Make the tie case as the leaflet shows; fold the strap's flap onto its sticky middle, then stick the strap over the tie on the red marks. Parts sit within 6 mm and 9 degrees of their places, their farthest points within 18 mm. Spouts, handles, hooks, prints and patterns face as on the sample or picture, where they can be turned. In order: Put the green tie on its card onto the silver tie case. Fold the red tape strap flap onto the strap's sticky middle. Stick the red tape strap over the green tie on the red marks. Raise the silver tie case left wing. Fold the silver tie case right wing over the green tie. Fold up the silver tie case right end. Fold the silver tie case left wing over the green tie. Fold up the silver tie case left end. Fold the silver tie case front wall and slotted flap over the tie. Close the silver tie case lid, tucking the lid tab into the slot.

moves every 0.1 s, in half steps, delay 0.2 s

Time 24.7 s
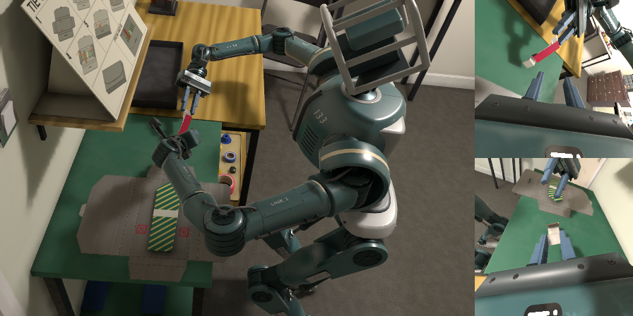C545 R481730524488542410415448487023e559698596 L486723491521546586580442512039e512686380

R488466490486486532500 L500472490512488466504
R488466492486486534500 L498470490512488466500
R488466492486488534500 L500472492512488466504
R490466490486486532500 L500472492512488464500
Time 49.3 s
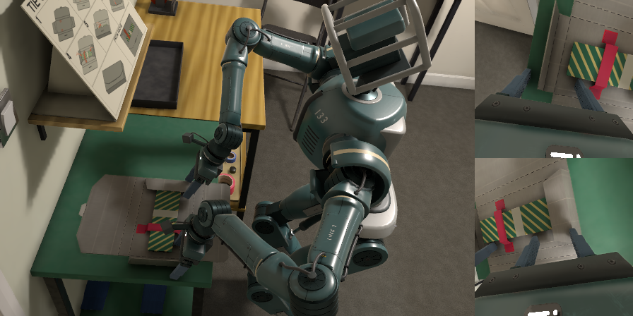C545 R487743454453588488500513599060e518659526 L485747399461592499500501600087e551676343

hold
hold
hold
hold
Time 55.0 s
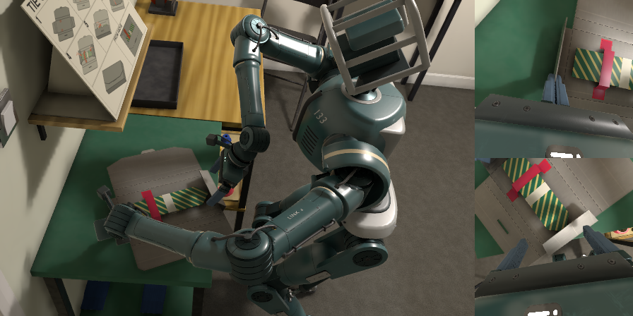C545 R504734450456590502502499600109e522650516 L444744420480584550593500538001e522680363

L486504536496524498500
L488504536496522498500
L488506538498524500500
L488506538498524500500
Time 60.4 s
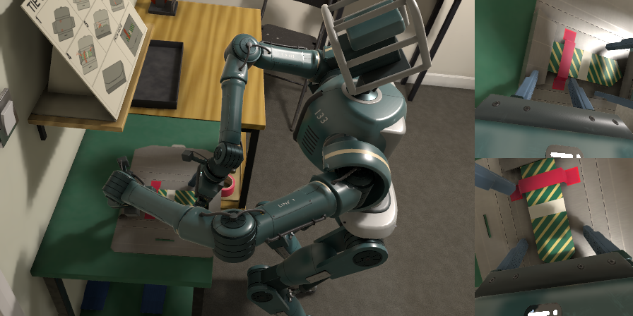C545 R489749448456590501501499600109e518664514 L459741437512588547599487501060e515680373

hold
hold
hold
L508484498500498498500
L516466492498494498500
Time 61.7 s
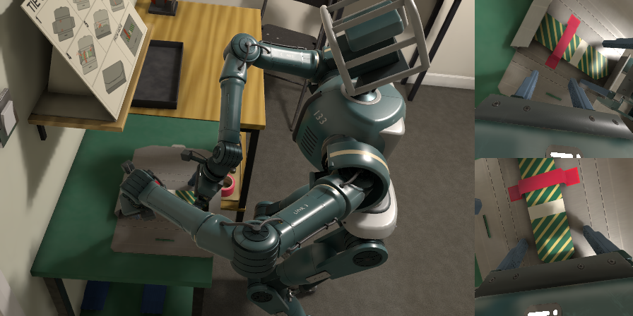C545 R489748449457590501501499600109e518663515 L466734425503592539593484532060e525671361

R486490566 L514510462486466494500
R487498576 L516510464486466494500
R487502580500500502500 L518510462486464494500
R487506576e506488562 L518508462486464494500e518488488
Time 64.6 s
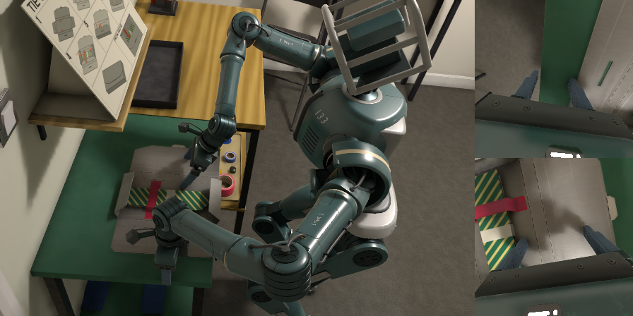C545 R484749476455589501500499600109e518660539 L482748392500600495510505599059e538671350

L498502506504502536500
L498500508506502536500
L498500506504502538500
L500498508504500536500
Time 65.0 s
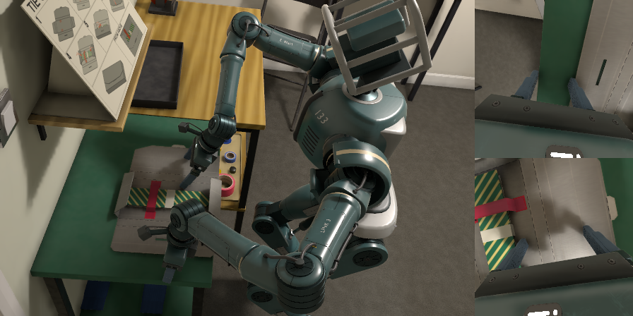C545 R484749476455589501500499600109e518660539 L482748393476597497509506599059e547674345

L504492510504492530500
L506484512506486522500
L504474516512490512500
L502470520522498504500
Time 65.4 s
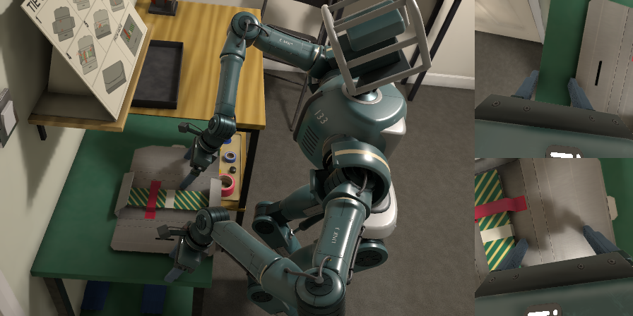C545 R484749476455589501500499600109e518660539 L483746393454589495501506600059e555677341

L500468528530502500500
L500466538536502498500
L500466550540502500500
L498472562542502500500
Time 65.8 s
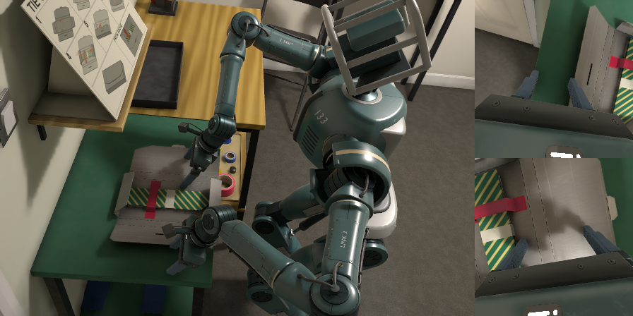C545 R484749476455589501500499600109e518660539 L483740396452588508499490600059e560678339

L499486574540502500500
L499496578538502500500
L499506586530502500500
L499514588520502498504
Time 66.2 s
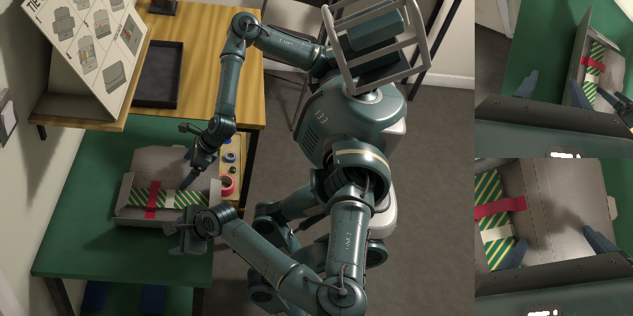C545 R484749476455589501500499600109e518660539 L483734411452580535499459591060e561679339

L499528572506502498500
L498538550498502500500
L500538530496502500500
L500530520
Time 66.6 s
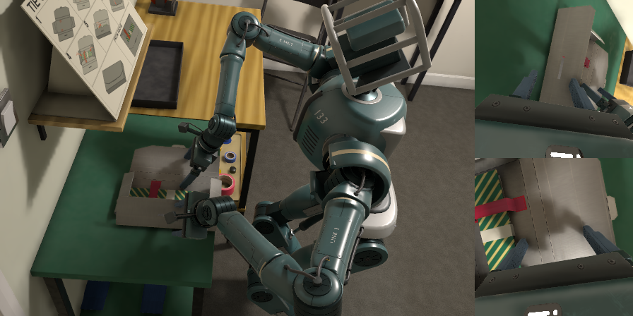C545 R484749476455589501500499600109e518660539 L483738424453578541499453588064e553678342

L500522518
L498514518e476494514
L498508518496502498500
L498504518496502498494
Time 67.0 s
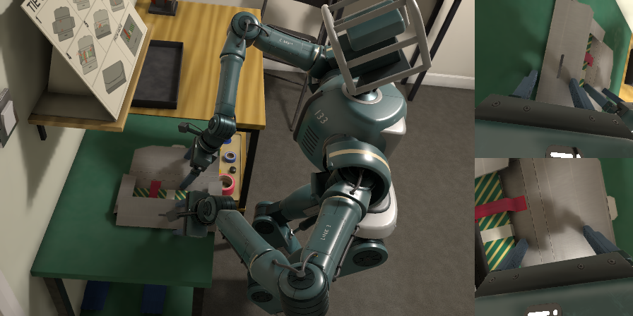C545 R484749476455589501500499600109e518660539 L483743428452578540499454589063e547679344

L498500514492502500500
L498498512488502500487
L498496518490502500500
L498496522496502500488
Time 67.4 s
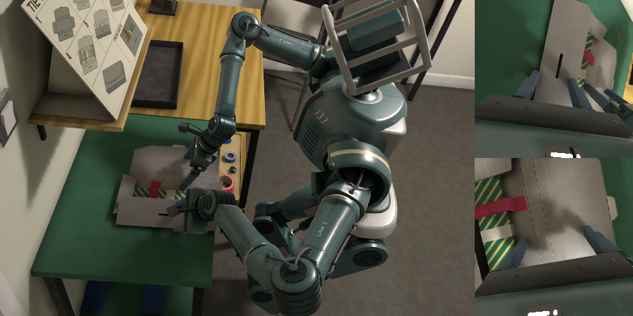C545 R484749476455589501500499600109e518660539 L483743429452581534499460592052e542677347

L498498520
L498502516504502498486
L498504508508502498500
L498502508514502500490
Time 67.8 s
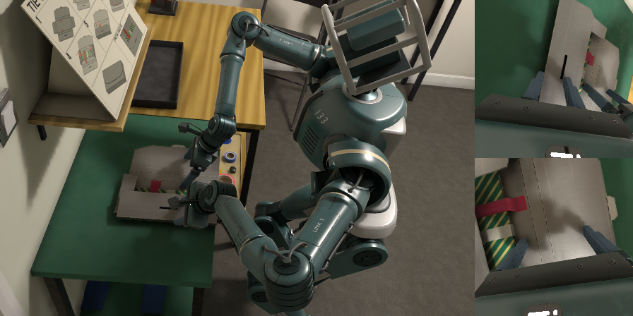C545 R484749476455589501500499600109e518660539 L483742431452582532499463593036e540676348

L498502504520502500500
L498502502524502500496
L498504498510500498500
L498506498494500498500
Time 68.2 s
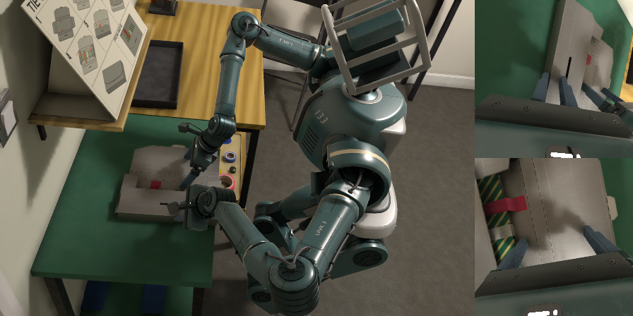C545 R484749476455589501500499600109e518660539 L483742431452577542500453588018e544678346

L498512496490502500500
L498518494494502500500
L498522494498500498500
L498522494502500496497
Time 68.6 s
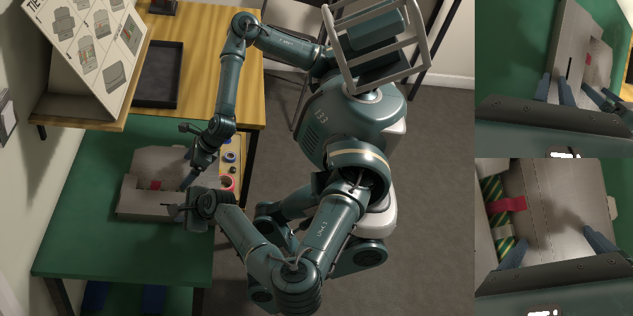C545 R484749476455589501500499600109e518660539 L483742431452579539501456590018e543678346

hold
hold
L500520494496498496500
hold
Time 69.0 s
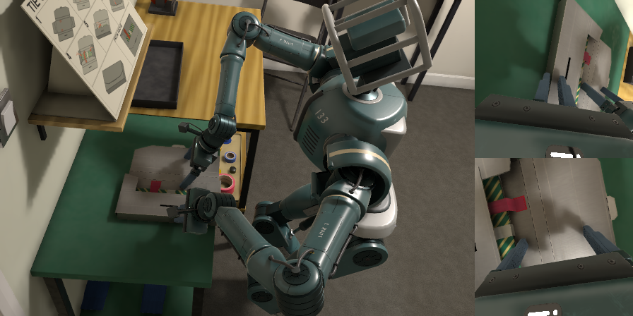C545 R484749476455589501500499600109e518660538 L483742431452577541501453588017e544678346

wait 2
L498520492
R500520500500500494500 L500520488
R504490500500502486500
R512458496500502476500
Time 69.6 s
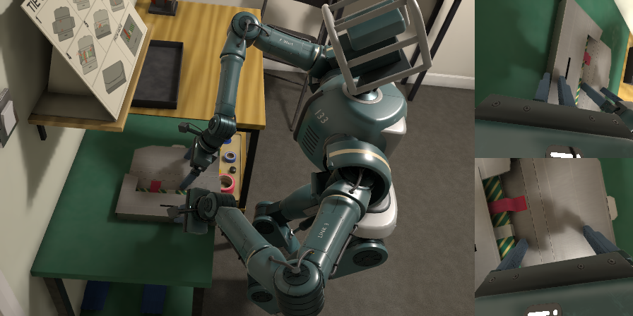C545 R484749476455589501500499600109e518660539 L483742430452577541501453588017e545678345

R536446482498502474500
R566464468498504472500e504480488
R588486453498504470500e500488472
R600498447498504470500e496500464
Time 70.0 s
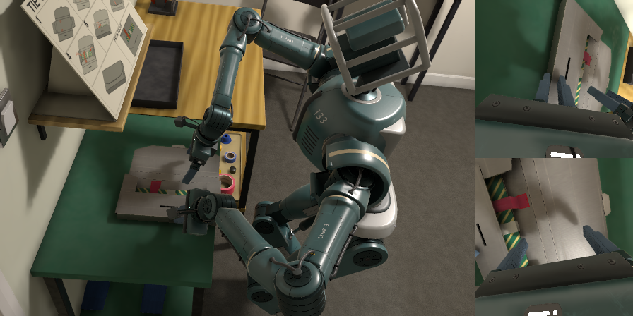C545 R490741474470595501502500600109e520656539 L483742430452577542501453588016e545678345

R606504447500504470500e492512462
R602502449498504472500
R578502459498502478500
R548506474500502484500
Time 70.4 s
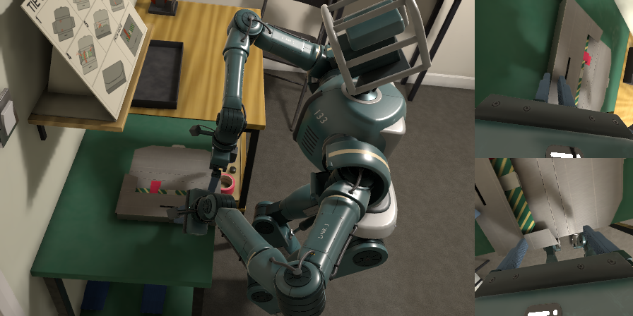C545 R511740463491600501505500600109e518657531 L483742430452577542501453588016e545678345

R518528488
R498546496
R480542500
R470522498
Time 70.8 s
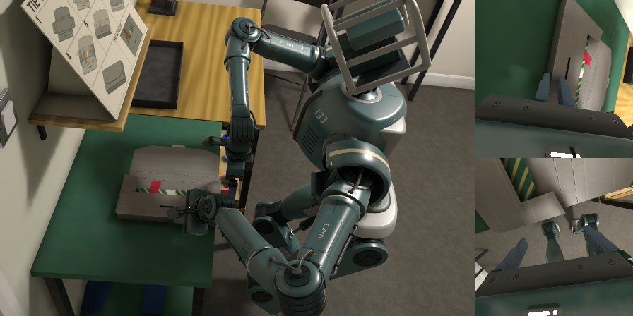C545 R520744458500600500507500600109e517661528 L483742430452577542501453588016e545678345

R468510500
R474504500
R482502500
R486502500
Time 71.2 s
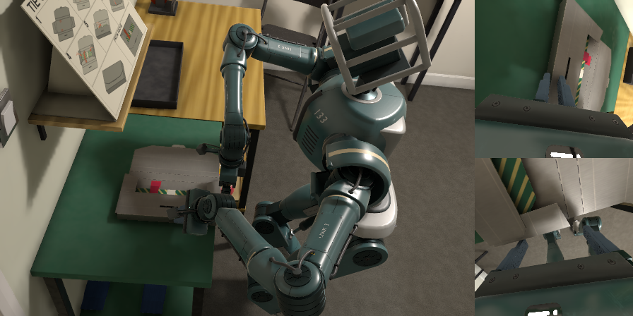C545 R515748458500600500506500600109e517664528 L483742430452577541501453588016e545678345

R496500500 L500522494
R502492500
R506470500
R498454500500500502500
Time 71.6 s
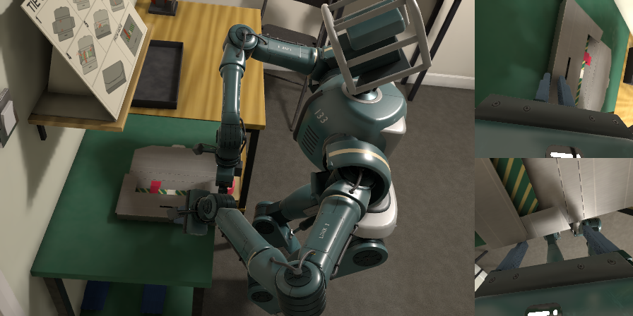C545 R514748458500600500506500600109e517664528 L483742430452577541501453588016e546678345

R454466502500498510500
R406490505500496518500
R382502505500496524500
R380502505498496524500
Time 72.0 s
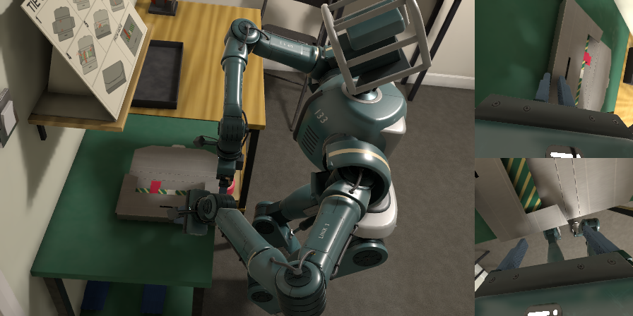C545 R508741458495600500505500600109e517660529 L483742430452577541501453588016e546678345

R380502505498494526500
R378502505500494526500
R380502503500494526500
R380500505500494526500e498514480
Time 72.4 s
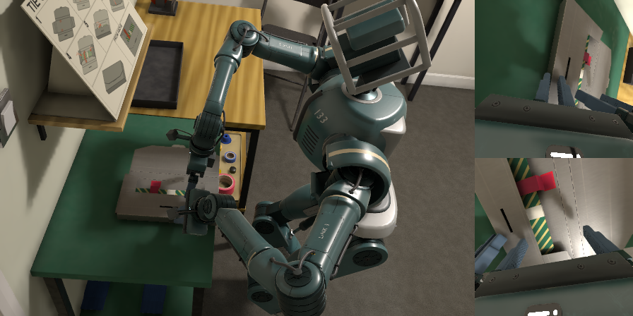C545 R483741460477597499501501600109e517663527 L483742430452577541501453588016e546678345

R378500505500494526500e498518474
R380500503500494526500
R380502505498496526500
R382500505498496526500
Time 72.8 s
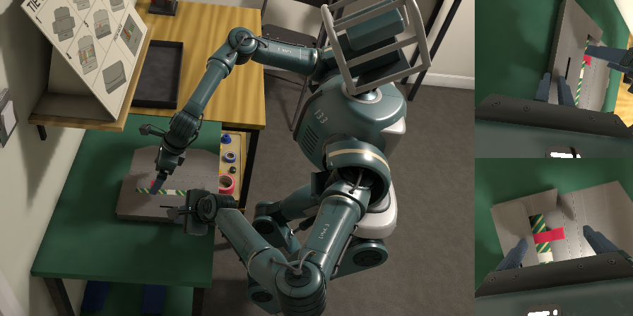C545 R460740461462592498497501600109e516666524 L483742430452577541501453588016e546678345

R398502503500496522500
R420506501500496518500
R460522498
R492538498
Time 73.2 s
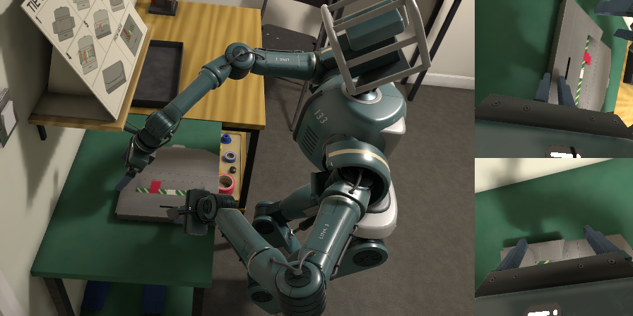C545 R435740462446584497494500600109e516676515 L483742430452577541501453588016e546678345

R516536498500498502500
R524522500
R524510500
R520506500
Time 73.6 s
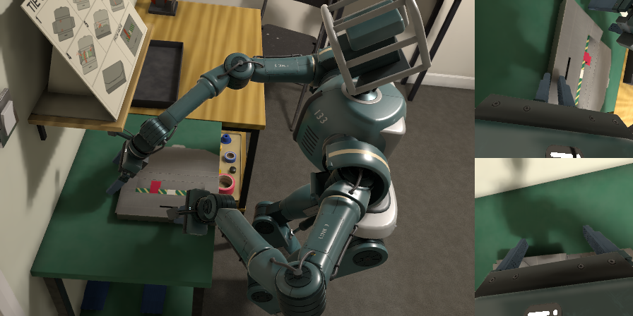C545 R434746462443582496492500600109e516678516 L483742430452577541501453588016e546678345

R512504498
R506504498
R500500498
R496494498
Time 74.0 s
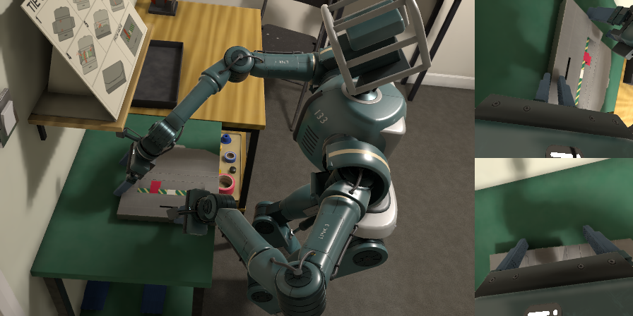C545 R438746462442582495493500600109e516676518 L483742430452577541501453588016e546678345

R494474498
R496462506500500496489
R526474534500500484500
R560496566500498472479
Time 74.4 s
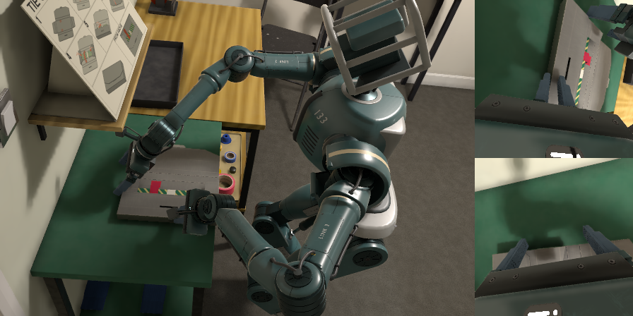C545 R437742462443582496492500600109e516674519 L483742430452577542501453588016e546678345

R579508581500496466500e505464596
R583510583500496464485e511474596
R585510585502496462500e515484590
R583510585502496462485
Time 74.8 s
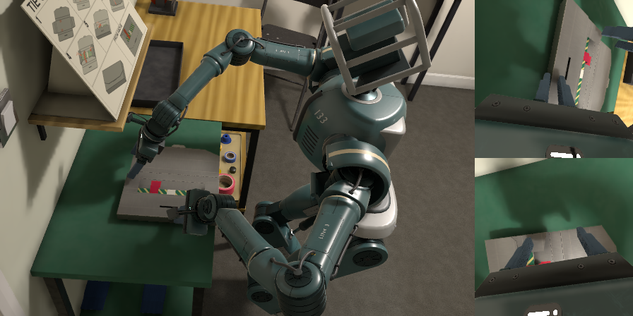C545 R450741475460591495491502600082e517667537 L483742430452577542501453588016e546678345

R583508583500496462500
R583510581500498462489
R569518569500498468500
R552526554500498476500
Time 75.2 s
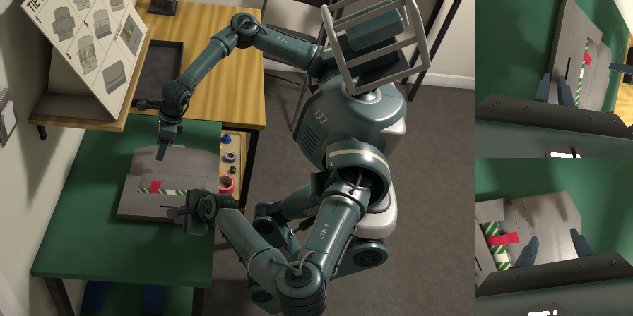C545 R468742493485599494490504599058e521666555 L483742430452577542501453588016e546678345

R530536532502498484500
R510540512
R500532500
R498520500
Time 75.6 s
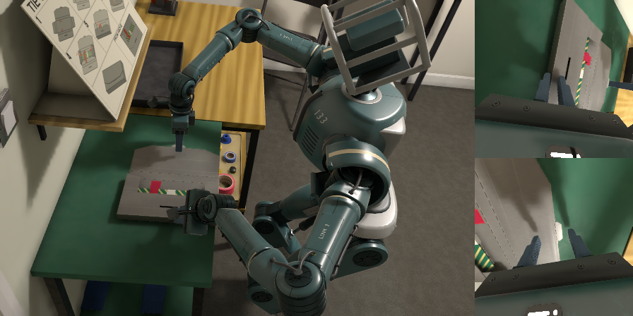C545 R477747503499600494489506599054e523668561 L483742430452577541501453588016e546678345

hold
R498512500
hold
R498510500498500500500
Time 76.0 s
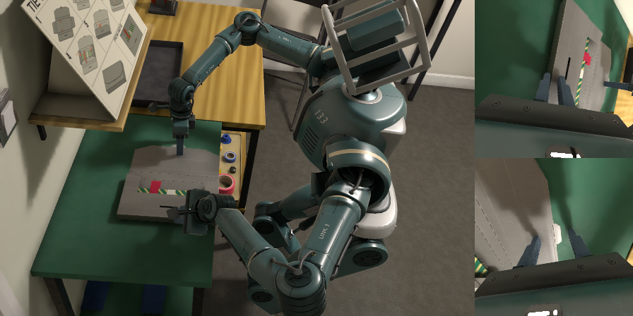C545 R478750503500600495489505599054e523670560 L483742430452577541501453588016e546678345

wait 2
R500506490 L500526494
R502502482 L500532496
R502502476
R498500480
